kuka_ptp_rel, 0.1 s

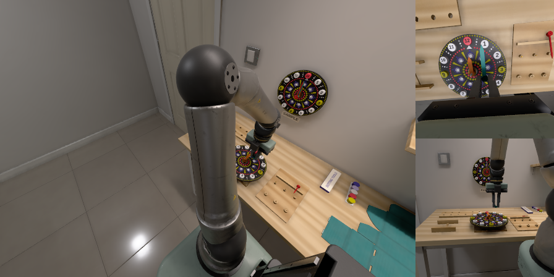R joints 10 20 -66 128 25 47 -4, 175 -347 119, 0 0 -100, -100 -2 0, 14. Torso joints 460. Base. Camera -6 97 673, 53 -46 -72, -66 -76 0

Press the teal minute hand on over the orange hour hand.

PTP_REL {A1 -0.34, A2 0.81, A3 1.15, A4 -0.18, A5 0.97, A6 -0.39, A7 0.80}
GRIP(0.0)
